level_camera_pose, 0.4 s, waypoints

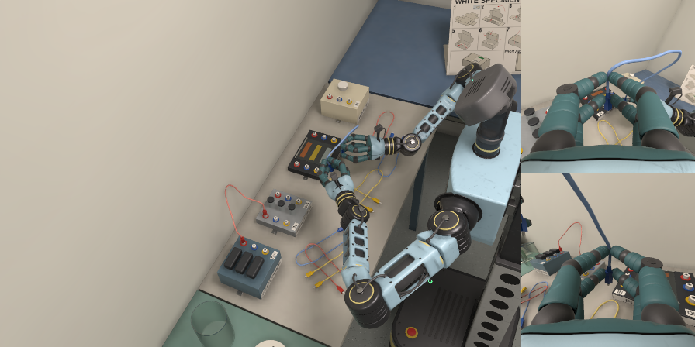R 87 1456 1263, -100 -5 -1, -2 16 99, 0, tips 19 -5 132, 19 11 131, -19 12 131, -19 -10 130. L 31 1361 1121, -26 4 97, 93 -25 26, 0, tips 18 7 132, 19 -9 132, -19 -11 130, -19 11 130. Base. Camera 1615, -10 77 63, 99 13 0
R522864566400495499498516599000t500500500i500500500m500500500r500500500 L508840530474504597593475526000t500500500i500500500m500500500r500500500 B500500500

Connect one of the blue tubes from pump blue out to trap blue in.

R522865571400500506506500600000t500533474i500455461m500457464r500542464 L502865533438500578578500562000t500467476i500546459m500542465r500458465
